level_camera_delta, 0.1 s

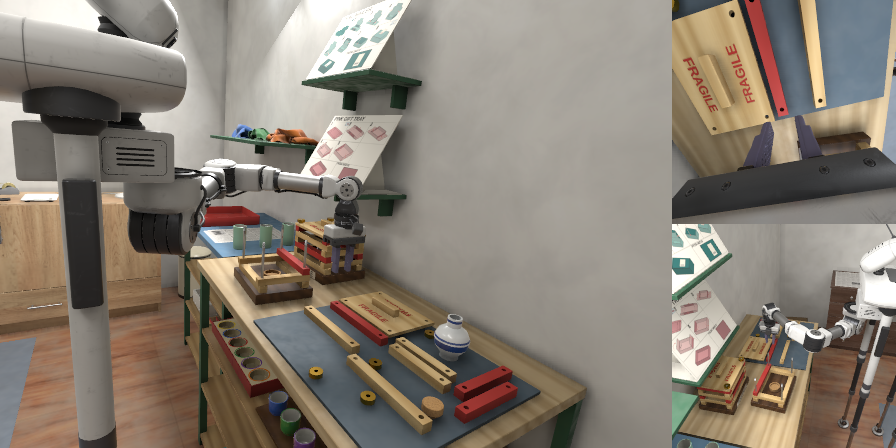R 47 343 1004, 0 100 0, -84 0 -54, 31. Base. Camera 490, 2 21 98, 100 -9 0

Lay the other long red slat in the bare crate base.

R531527461500499500500 B500500500
